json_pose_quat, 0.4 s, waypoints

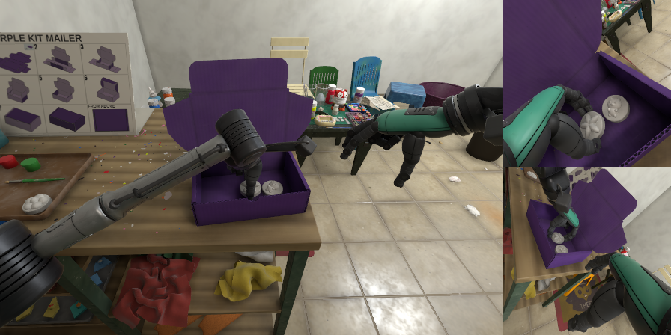R 534 -240 928, 8 12 -99, 67 73 14, 88, tips 15 -5 124, 24 98 126, 6 98 125, -10 40 66, -22 39 60. L 590 -13 828, 1 1 -100, -100 4 -1, 45, tips 15 -14 124, 24 -73 126, 6 -74 126, -10 -41 61, -21 -40 55. Base. Head -2 26. Camera 199 -2 1204, 77 -3 -64, -3 -100 1
{"right": {"position": [0.534, -0.240, 0.928], "rotation": [0.018, 0.361, 0.930, 0.071], "gripper": 0.088, "thumb": [0.015, -0.005, 0.124], "index": [0.024, 0.098, 0.126], "middle": [0.006, 0.098, 0.125], "ring": [-0.010, 0.040, 0.066], "little": [-0.022, 0.039, 0.060]}, "left": {"position": [0.590, -0.013, 0.828], "rotation": [0.005, -0.693, 0.721, 0.001], "gripper": 0.045, "thumb": [0.015, -0.014, 0.124], "index": [0.024, -0.073, 0.126], "middle": [0.006, -0.074, 0.126], "ring": [-0.010, -0.041, 0.061], "little": [-0.021, -0.040, 0.055]}, "base": [0.000, 0.000, 0.000], "head": [-0.028, 0.449]}

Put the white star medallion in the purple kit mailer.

{"right": {"position": [0.534, -0.241, 0.928], "thumb": [0.015, -0.005, 0.125], "ring": [-0.010, 0.040, 0.065], "little": [-0.021, 0.039, 0.059]}, "left": {"position": [0.590, -0.013, 0.819], "rotation": [0.005, -0.694, 0.720, -0.001], "gripper": 0.030, "thumb": [0.015, -0.019, 0.124], "index": [0.024, -0.069, 0.126], "middle": [0.006, -0.071, 0.125], "ring": [-0.011, -0.041, 0.061]}}
